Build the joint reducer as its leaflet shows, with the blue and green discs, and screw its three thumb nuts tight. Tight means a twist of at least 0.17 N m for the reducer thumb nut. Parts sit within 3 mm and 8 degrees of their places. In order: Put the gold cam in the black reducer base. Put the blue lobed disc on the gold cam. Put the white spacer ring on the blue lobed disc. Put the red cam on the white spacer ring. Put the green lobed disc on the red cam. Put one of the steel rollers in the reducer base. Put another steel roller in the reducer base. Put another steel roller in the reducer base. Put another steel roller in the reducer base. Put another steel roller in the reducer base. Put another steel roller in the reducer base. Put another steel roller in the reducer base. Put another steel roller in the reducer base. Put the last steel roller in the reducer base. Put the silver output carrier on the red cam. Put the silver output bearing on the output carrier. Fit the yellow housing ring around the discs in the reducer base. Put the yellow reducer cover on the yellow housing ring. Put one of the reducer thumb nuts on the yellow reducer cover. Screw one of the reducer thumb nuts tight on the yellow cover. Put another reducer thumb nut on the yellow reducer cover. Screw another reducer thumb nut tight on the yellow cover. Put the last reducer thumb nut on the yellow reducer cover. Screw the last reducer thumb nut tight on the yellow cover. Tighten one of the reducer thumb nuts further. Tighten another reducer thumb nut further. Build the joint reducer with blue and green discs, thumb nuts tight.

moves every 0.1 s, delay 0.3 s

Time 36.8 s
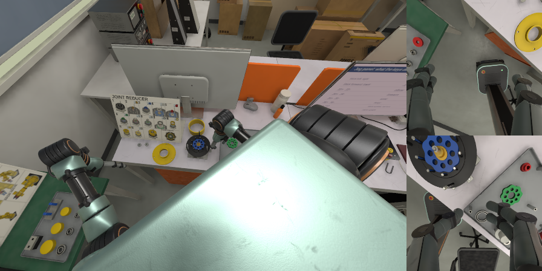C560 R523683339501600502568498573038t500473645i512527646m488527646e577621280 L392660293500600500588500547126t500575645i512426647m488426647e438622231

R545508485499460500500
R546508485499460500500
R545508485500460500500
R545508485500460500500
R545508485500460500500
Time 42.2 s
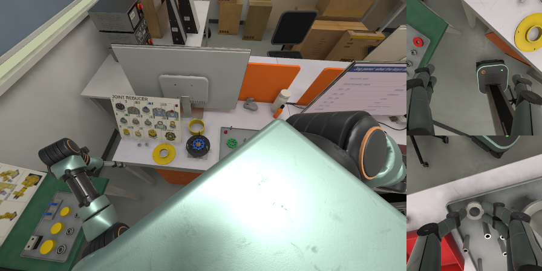C560 R588712320500600500405500533024t500479645i512520646m488520647e611591277 L391660293500600500588500547126t500575645i512426647m488426647e437622231

R450467512499503501500
R442478515499503500500
R440486516500502500500
R438487517501502500500
R441488517500502500500
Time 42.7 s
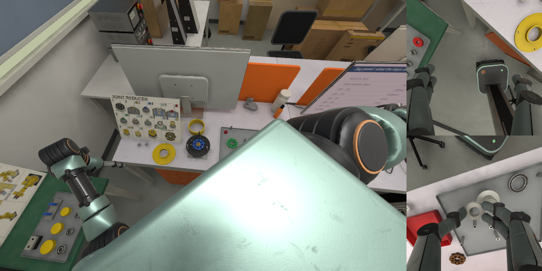C560 R571691324500600500406500535024t500479645i512520646m488520647e617572296 L392661293500600500588500547126t500575645i512426647m488426647e437622231

R439488517500502500500
R439489518500502500500
R439489518500502500500
R438488517500503500500t500506498m500494498
R439488516
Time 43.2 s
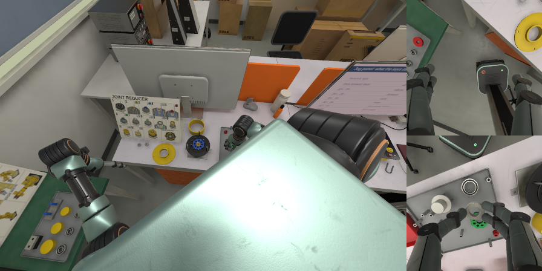C560 R538685335500600500408500538024t500479645i512520646m488520647e599606284 L391660293500600500588500547126t500575645i512426647m488426647e437622231

R441491516500502500500
R442495517500502500500
R450508514501502500500
R464521510
R481522505
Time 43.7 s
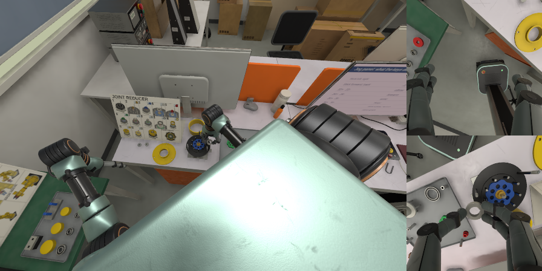C560 R502680346500600499409500543024t500479645i512520646m488520646e551628284 L392660293500600500588500547126t500575645i512426647m488426647e438622231

R495516501
R501508499
hold
hold
R500499500500501500500
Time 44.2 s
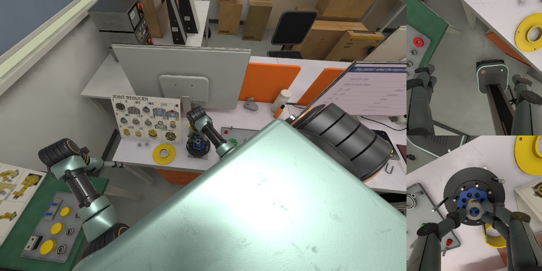C560 R492689348500600499410500543024t500479645i512520646m488520646e540628285 L392660293500600500588500547126t500575645i512426647m488426647e438622231

hold
hold
hold
hold
R501500499
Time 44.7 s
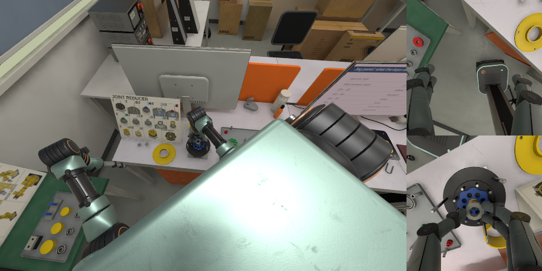C560 R492689349500600500410500544024t500479645i512520646m488520646e540628285 L392660293500600500588500547126t500575645i512426647m488426647e438622231

R501500499
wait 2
R501500499
R500501500
R500503500
R500504499
R500504499
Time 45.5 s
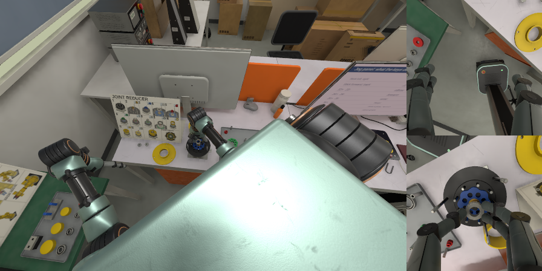C560 R492690349500600500410500544024t500479645i512520646m488520646e540628285 L392660293500600500588500547126t500575645i512426647m488426647e438622231

R500504499
R500504499
R501505499
R501505499
R500504499
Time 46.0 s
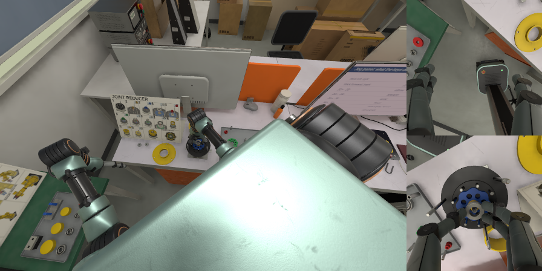C560 R492692349500600500410500544024t500479645i512520646m488520646e540628285 L392660293500600500588500547126t500575645i512426647m488426647e438622231

R500504499
R500504499
R501504499
R500504499
hold
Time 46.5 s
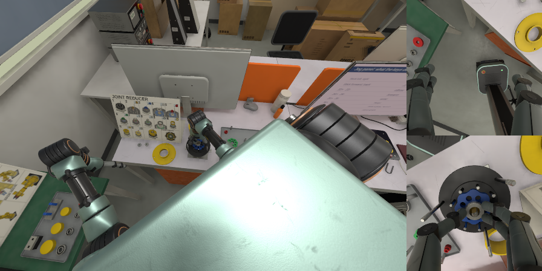C560 R492696349500600499410500544024t500479645i512520646m488520646e539628285 L392660293500600500588500547126t500575645i512426647m488426647e438622231

R500500499
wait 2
R501499499t500503499i500497499m500497499
Rt500501500i500499500m500499500
Rt500499500i500502500m500502500
Rt500497500i500503500m500503500
Rt500496500i500504500m500504500
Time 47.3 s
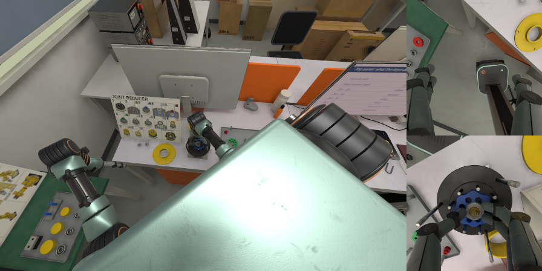C560 R492697349500600500410500544024t500479645i512520646m488520646e539628285 L392660293500600500588500547126t500575645i512426647m488426647e438622231

Rt500496500i500504500m500504500
hold
Ri500502500m500502500
hold
Ri500501500
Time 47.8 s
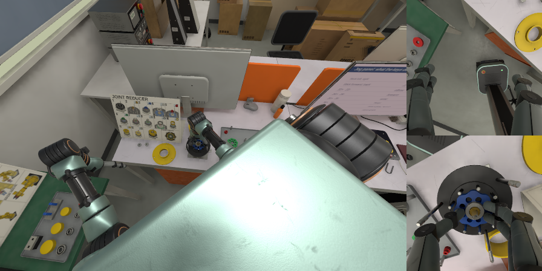C560 R492697349500600500410500544033t500474646i512524646m488524647e539628285 L392660293500600500588500547126t500575645i512426647m488426647e438622231

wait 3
R500498499
R500495499
R501489500
R505481502t500502500i500499500m500499500
R511471506500501500500t500506498i500496499m500496499
R520471512500510500500t500502500i500499500m500499500
R532482520500525500500t500504499i500497499m500496499
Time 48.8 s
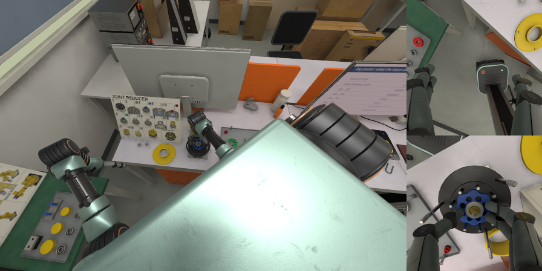C560 R492695349500600500410500544036t500473646i512526647m488526647e539628285 L392660293500600500588500547126t500575645i512426647m488426647e438622231

R542495527501535501500t500500501i500500501m500499500
R546506531501537501500t500499500
R549511532501536500500i500500501m500501501
R550513532501536500500
R549516531501536501500
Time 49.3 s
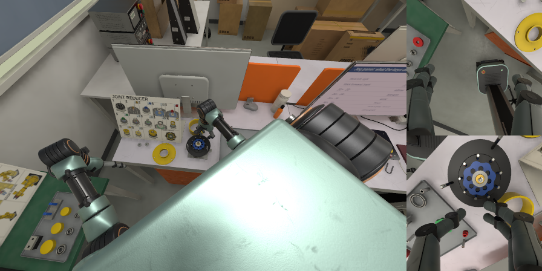C560 R505685358499600501429499570029t500477645i512524646m488523646e553626293 L392661293500600500588500547126t500575645i512426647m488426647e438622231

R546520529501536501500
R538525525501531500500
R526530517501519500500
R515528509501509500500
R505520502
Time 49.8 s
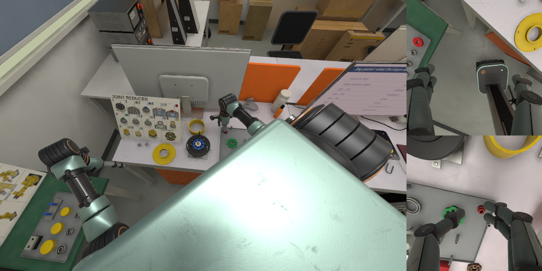C560 R533695377500600502495498600031t500476645i512524647m488524647e568617307 L392660293500600500588500547126t500575645i512426647m488426647e438622231

R501511499
hold
hold
hold
hold
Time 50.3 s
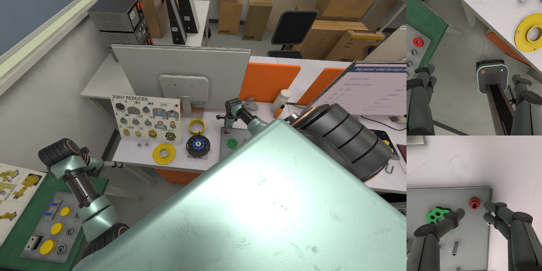C560 R539707380500600502508498600031t500476645i512524647m488524647e564617310 L392660293500600500588500547126t500575645i512426647m488426647e438622231

hold
hold
R499498499
hold
R499498499
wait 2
R500504499501499500500
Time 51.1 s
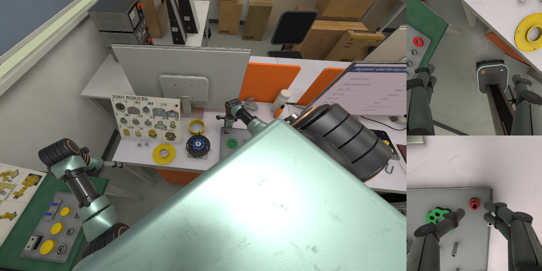C560 R539707381500600503508497600031t500476645i512524647m488524647e564617310 L392660293500600500588500547126t500575645i512426647m488426647e438622231

R500510499501498499500
R501516499
R501519499
R500516499
R500509499
R500504498500500500500
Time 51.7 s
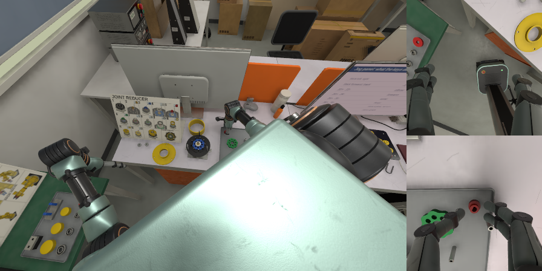C560 R539711381501600503506497600031t500476645i512524647m488524647e561617311 L392660293500600500588500547126t500575645i512426647m488426647e438622231

hold
Rt500499501
R500500499t500502501i500495500m500495500
Rt500503501i500494500m500494500
Rt500504501i500494500m500494500
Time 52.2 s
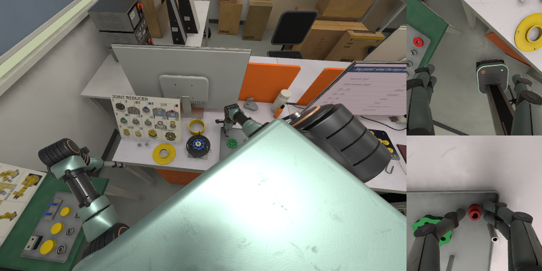C560 R539716381500600503506497600030t500477645i512524647m488524647e557617313 L392660293500600500588500547126t500575645i512426647m488426647e438622231

Rt500505500i500494499m500494499
Rt500505500i500494500m500494500
Rt500506500i500494500m500494500
Rt500502500i500499500m500499500
Rt500506498i500497498m500497498
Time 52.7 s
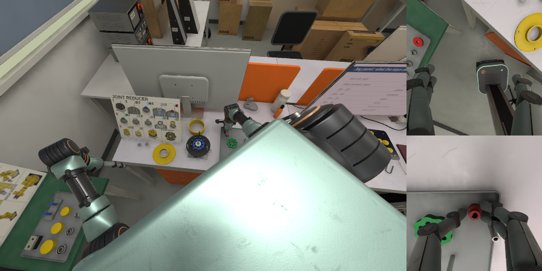C560 R539716381501600503506497600020t500480646i512516647m488517647e557617313 L392660293500600500588500547126t500575645i512426647m488426647e438622231

Rt500510496i500494497m500494497
Rt500512495i500492496m500492496
Rm500492497
Rt500511496i500492497m500491497
hold
hold
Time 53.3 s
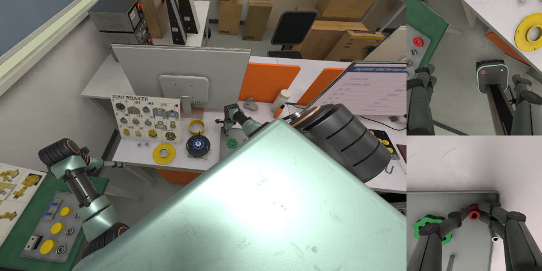C560 R539716381501600503506497600016t500482645i512515646m488515646e557617313 L392660293500600500588500547126t500575645i512426647m488426647e438622231

R500495499
R499487499
R496475497
R491465492500499500500
R480460484500495500500
R469461477500490500500
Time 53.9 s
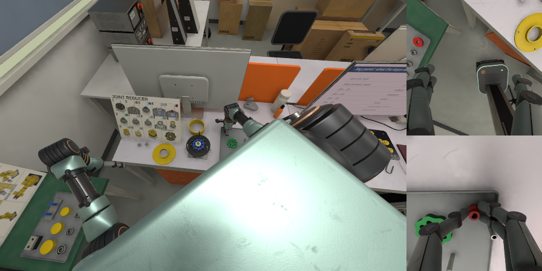C560 R539714381501600503506497600016t500482645i512514646m488515646e559617311 L392660293500600500588500547126t500575645i512426647m488426647e438622231

R460468472500488500500
R454476470500487500500
R452480468499486500500
R453481468499487500500
R453482468500488500500
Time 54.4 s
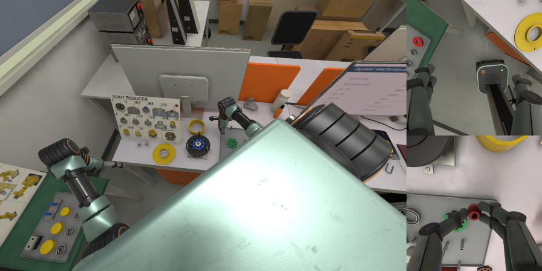C560 R526695372500600504494496600016t500482645i512514646m488515646e565620302 L392660293500600500588500547126t500575645i512426647m488426647e438622231

R454484469500488500500
R461492472500489500500
R467501477500490500500
R480508486500494500500
R491510494
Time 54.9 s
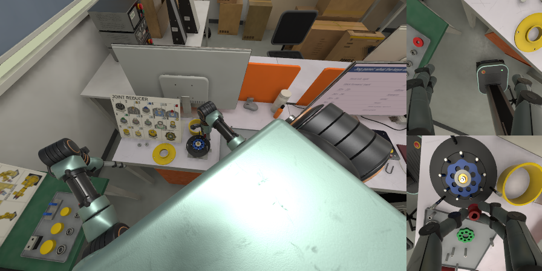C560 R501686355499600503470496595016t500482645i512514646m488515646e549627289 L392660293500600500588500547126t500575645i512426647m488426647e438622231

R499506498499499500500
hold
hold
hold
R500500499
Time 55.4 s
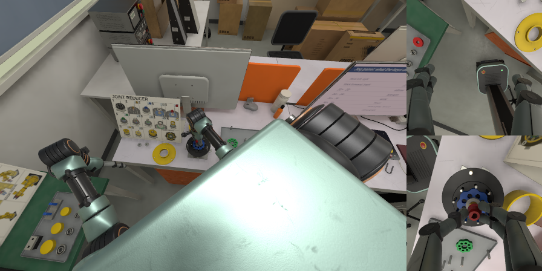C560 R491689349499600503460497592016t500482645i512514646m488515646e539628283 L392661293500600500588500547126t500575645i512426647m488426647e438622231

hold
R500500499501501500500
R500501499
R501503499
R501504499
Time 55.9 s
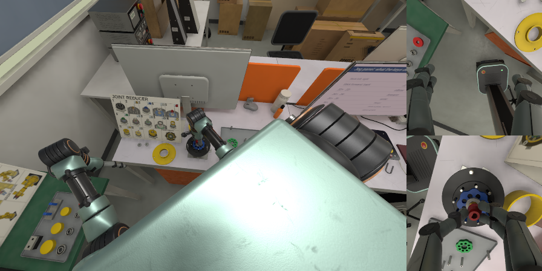C560 R491689349499600503460497592016t500482645i512514646m488515646e539628284 L392660293500600500588500547126t500575645i512426647m488426647e438622231

R501504500
R500504500
R500504499
R500504499
R500504499
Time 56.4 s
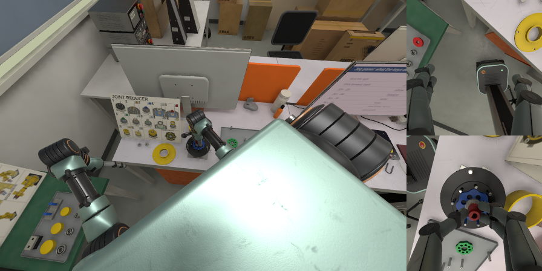C560 R491692349499600503461497592016t500482645i512514646m488515646e539628283 L392660293500600500588500547126t500575645i512426647m488426647e438622231

R500504499
R500504499
R500504499
R500502499
hold
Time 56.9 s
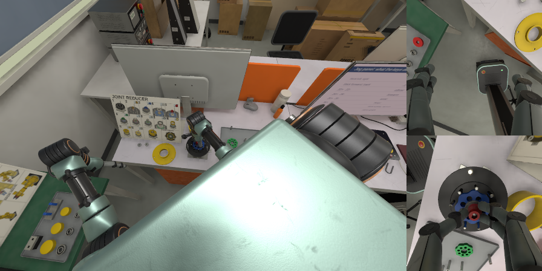C560 R491694349499600503461497592016t500482645i512514646m488515646e539628283 L392660293500600500588500547126t500575645i512426647m488426647e438622231

hold
Rt500505498i500496499m500495498
Rt500499500i500499500m500499500
Rt500499500i500501500m500502500
Rt500498500i500503500m500503500
Rt500497500i500504500m500504500
hold
Ri500504500m500504500
hold
Ri500503500
